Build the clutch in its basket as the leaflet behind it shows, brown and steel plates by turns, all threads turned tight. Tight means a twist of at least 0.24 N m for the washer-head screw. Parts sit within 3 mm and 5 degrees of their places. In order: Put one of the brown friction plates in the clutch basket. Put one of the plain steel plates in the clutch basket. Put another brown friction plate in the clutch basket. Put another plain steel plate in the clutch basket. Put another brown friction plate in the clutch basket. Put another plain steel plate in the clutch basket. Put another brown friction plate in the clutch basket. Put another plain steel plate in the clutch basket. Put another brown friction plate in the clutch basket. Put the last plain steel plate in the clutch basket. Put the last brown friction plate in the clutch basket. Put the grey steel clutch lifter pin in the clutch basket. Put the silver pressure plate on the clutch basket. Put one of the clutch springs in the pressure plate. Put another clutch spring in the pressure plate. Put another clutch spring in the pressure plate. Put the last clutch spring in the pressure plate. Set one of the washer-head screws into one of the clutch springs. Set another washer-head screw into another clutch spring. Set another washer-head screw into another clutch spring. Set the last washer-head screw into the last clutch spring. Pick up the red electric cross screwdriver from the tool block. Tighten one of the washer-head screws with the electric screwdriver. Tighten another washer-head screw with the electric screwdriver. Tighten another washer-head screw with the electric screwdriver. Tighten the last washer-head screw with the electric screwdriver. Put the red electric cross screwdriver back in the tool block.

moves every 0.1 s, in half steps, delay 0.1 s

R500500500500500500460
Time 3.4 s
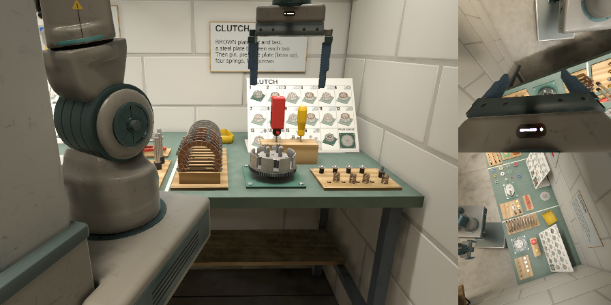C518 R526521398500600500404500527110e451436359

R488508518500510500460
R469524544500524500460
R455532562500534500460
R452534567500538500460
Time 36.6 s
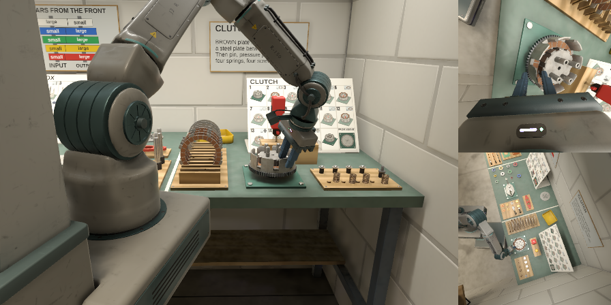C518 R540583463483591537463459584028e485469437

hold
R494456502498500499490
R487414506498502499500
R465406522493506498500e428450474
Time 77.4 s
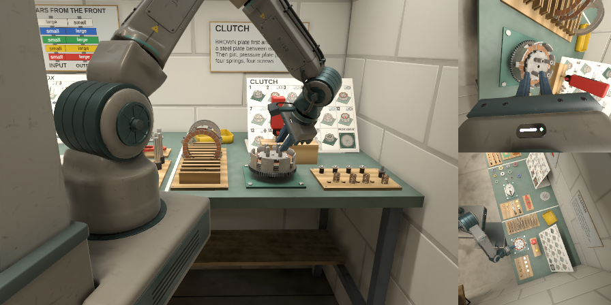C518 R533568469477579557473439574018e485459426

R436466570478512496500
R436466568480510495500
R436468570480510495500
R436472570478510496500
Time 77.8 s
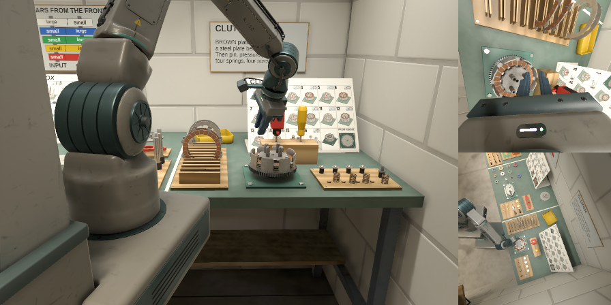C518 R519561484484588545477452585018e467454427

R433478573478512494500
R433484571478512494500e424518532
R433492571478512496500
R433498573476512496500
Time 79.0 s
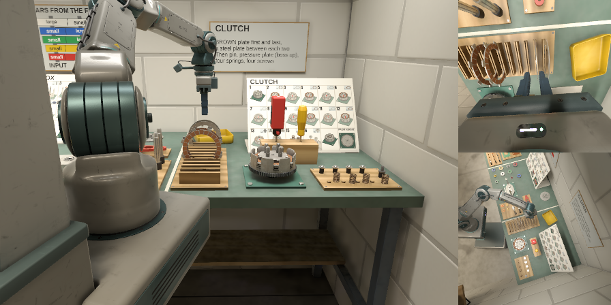C518 R478561528500600500497500600018e435483452

R500498500
R502500499500500500500
hold
hold
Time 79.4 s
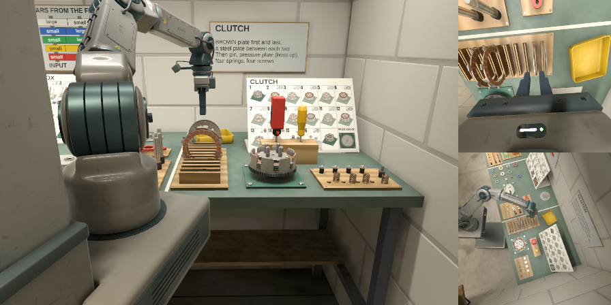C518 R478561528500600500497500600018e435484452

hold
hold
R500520500501500502500
R502540499
R504548501
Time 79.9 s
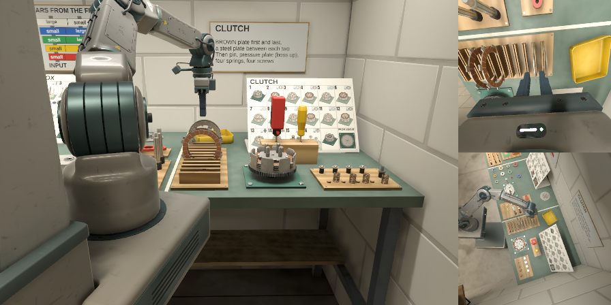C518 R478567528499600500497500600018e435485453

R504542501501500502500
R502526499
R502510499
hold
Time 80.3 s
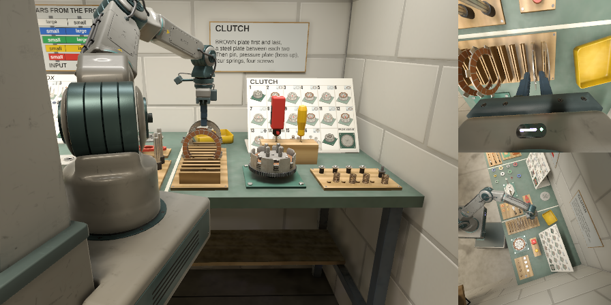C518 R478571528498600500497500600018e436487455

hold
R500500500500500500482
hold
hold
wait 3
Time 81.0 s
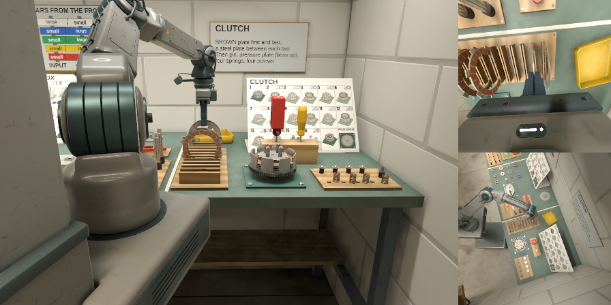C518 R478571528499600500497500600001e436487455

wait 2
R500452500
R502406499e501468483
R501382498
R503388495
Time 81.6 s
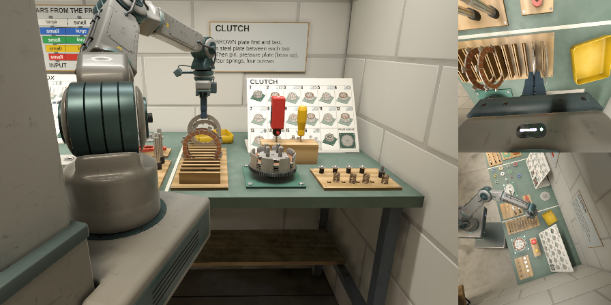C518 R479558528499600500497500600002e437482452

R517398485509498504500
R532416472519492507500
R545454460526488511500
R554496454530488512500e520436445
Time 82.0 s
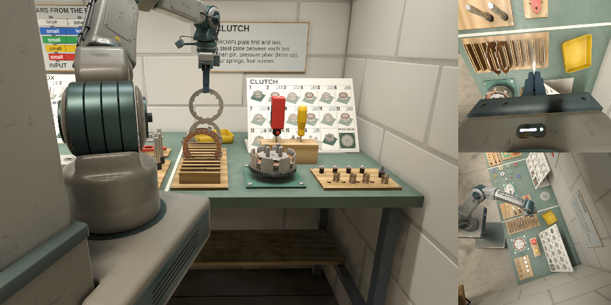C518 R483538524495599509493490599002e440468442

R557522451532488512500
R554528449534486511500
R554530449535486513500
R555530451535486513500
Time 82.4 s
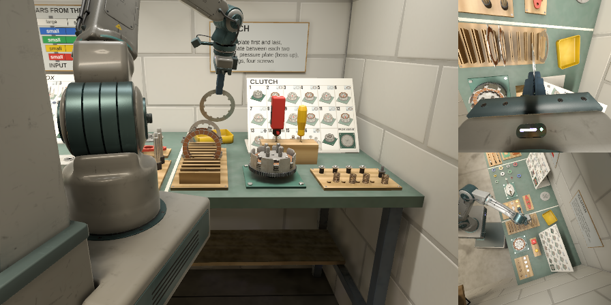C518 R495543514484593533486465593002e450457432

R555530451534486511500
R554530449534486511500e568492485
R554528448534484511500e571504495
R554528449534484511500e577514501
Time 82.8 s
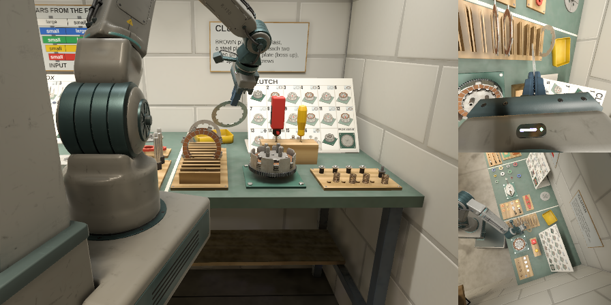C518 R507549503472580553482441579002e465455428

R556528449535486513500e583524506
R556528447535486513500
R555528445532486512500
R555526445532486512500
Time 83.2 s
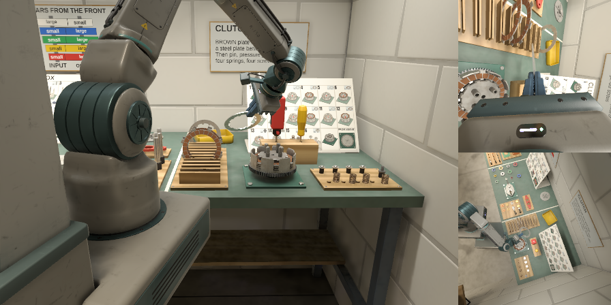C518 R519555492459561568481422559002e483461429

R553526446534486511500
R555528445534484511500
R555528445535486513500
R555528445533486514500
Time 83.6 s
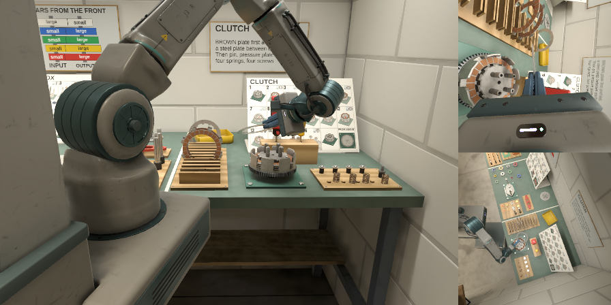C518 R530561480447539575483408536002e505474429

R548534449530488510500e594574472
R539536456526490509500e586566457
R523524473514494506500e555540466
hold
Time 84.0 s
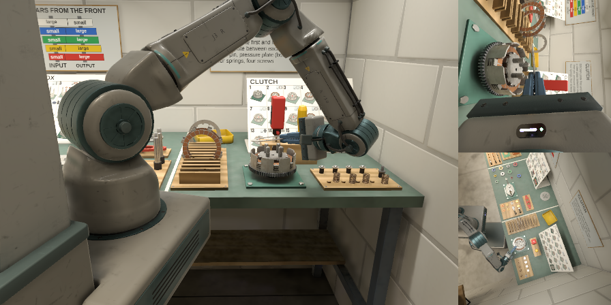C518 R540568470439518577489402514002e522488422

hold
hold
R500516500e510508491
R499530502502500499500e520516484
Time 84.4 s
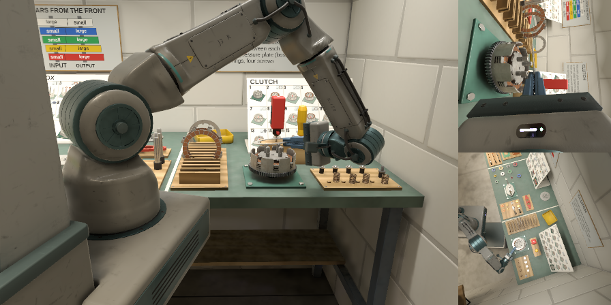C518 R540569470438518577489402514002e523488421

R499536502e520522490
R499532502
R497520503
hold
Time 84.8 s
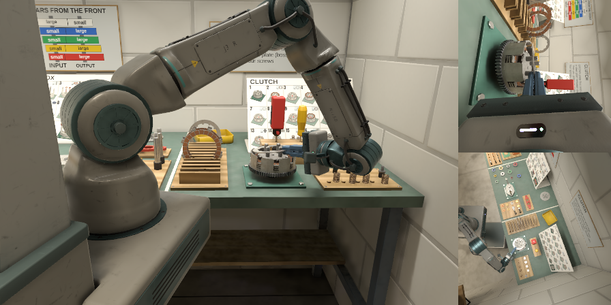C518 R540576470438517577489401513002e526493420

hold
hold
R498500501500500500510
R498500501500500500507
hold
